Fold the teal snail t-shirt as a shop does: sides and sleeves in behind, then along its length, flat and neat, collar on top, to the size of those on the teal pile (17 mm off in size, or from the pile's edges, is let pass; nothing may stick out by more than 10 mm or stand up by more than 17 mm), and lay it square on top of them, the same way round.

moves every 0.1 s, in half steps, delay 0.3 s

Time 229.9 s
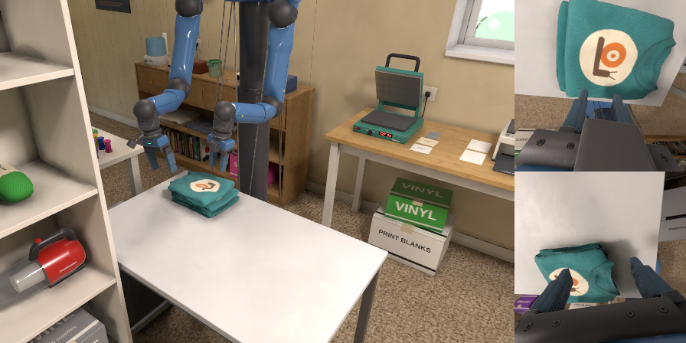C528 R417672575521598495421520558093e420619656 L465674583485599504421486559040e519632645

L511514470504500501500
L512514467502500502500
L512514465504500501500
L512514465504500501500
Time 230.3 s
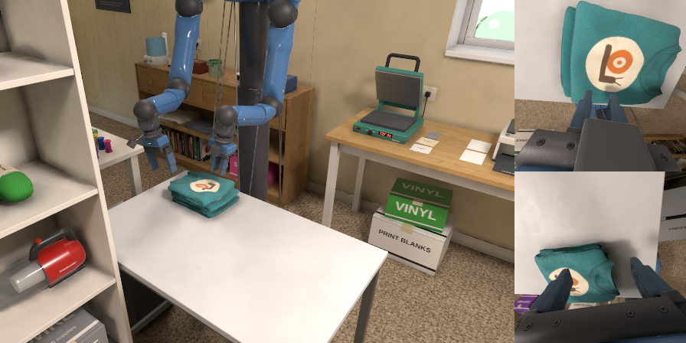C528 R417672575521598495421520558093e420619656 L467676578485599506421484559028e518631641

L512516465504500501500
L512514465
L510514468502500502500
L509512472502500502500
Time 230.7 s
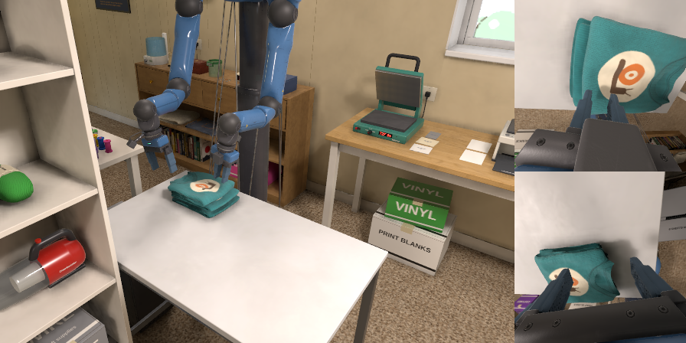C528 R417672575521598495421520558093e420619656 L470680570483598510421481559028e516630635

L510510476502500502500
L507508482
L504504489502500500500
hold
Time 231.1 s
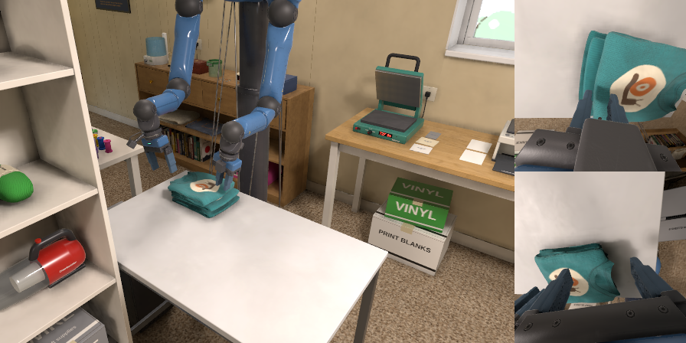C528 R417672575521598495421520558093e420619656 L472683563482598512421479558028e515628629

hold
hold
hold
L500504502
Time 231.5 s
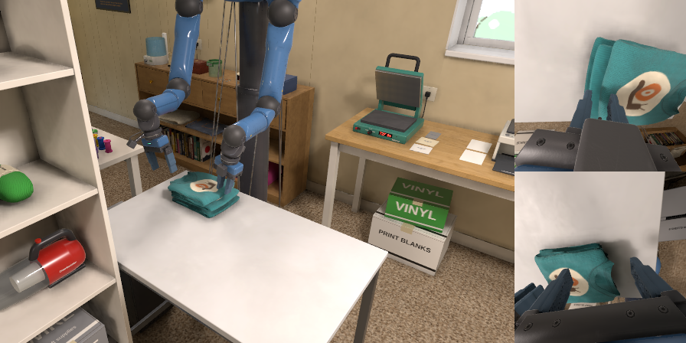C528 R417672575521598495421520558093e420619656 L473684560482597514422478558028e514627626

L498510502
L496514503
L496514503
L498516502
L498518502
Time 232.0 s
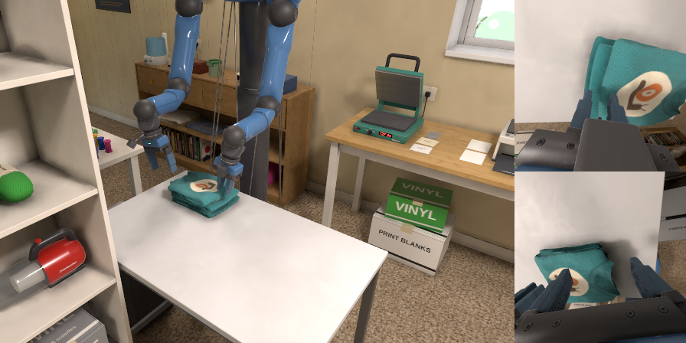C528 R417672575521598495421520558093e420619656 L473685561482597514422478558028e514627626

L498518502
L498516502
L498514502
L498510500
